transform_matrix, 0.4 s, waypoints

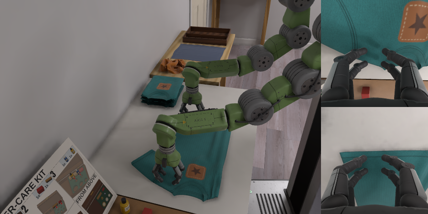R 493 -134 31, 0 0 -100, -97 25 0, 33, tips 18 -25 147, 18 24 147, -18 25 147, -18 -25 147. L 595 263 32, 0 0 -100, -97 25 0, 33, tips 19 24 147, 18 -25 147, -18 -25 147, -18 25 146. Base. Camera 538 1052 916, 8 -82 -57, -100 -6 -5
right matrix: -0.250 -0.968 -0.004 0.493 -0.968 0.250 0.000 -0.134 0.001 0.004 -1.000 0.031; gripper: 0.033; thumb: 0.018 -0.025 0.147; index: 0.018 0.024 0.147; middle: -0.018 0.025 0.147; ring: -0.018 -0.025 0.147
left matrix: -0.250 -0.968 -0.004 0.595 -0.968 0.250 -0.002 0.263 0.003 0.003 -1.000 0.032; gripper: 0.033; thumb: 0.019 0.024 0.147; index: 0.018 -0.025 0.147; middle: -0.018 -0.025 0.147; ring: -0.018 0.025 0.146
base: 0.000 0.000 0.000

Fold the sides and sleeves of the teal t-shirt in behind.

right matrix: -0.250 -0.968 -0.001 0.493 -0.968 0.250 0.000 -0.134 0.000 0.001 -1.000 0.021
left matrix: -0.250 -0.968 -0.002 0.596 -0.968 0.250 -0.001 0.264 0.002 0.002 -1.000 0.021; middle: -0.018 -0.025 0.146
